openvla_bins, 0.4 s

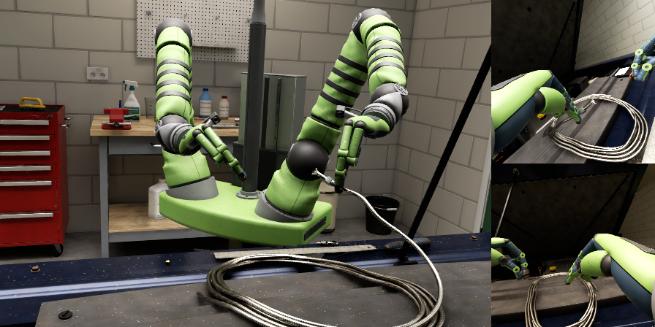R -13 17 833, 66 63 -40, -12 -43 -89, 0, tips 16 37 146, 15 50 144, 7 34 70. L 163 34 798, -37 90 -24, 31 37 88, 0, tips 14 -33 146, 14 -50 144, 7 -36 66. Camera 368, 5 -97 -22

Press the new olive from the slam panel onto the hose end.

157 112 138 72 135 110 0 128 128 128 128 128 128 128 128 128 128 128 128 128 128 128 1 128 128 128 128 128 128 128 128 128
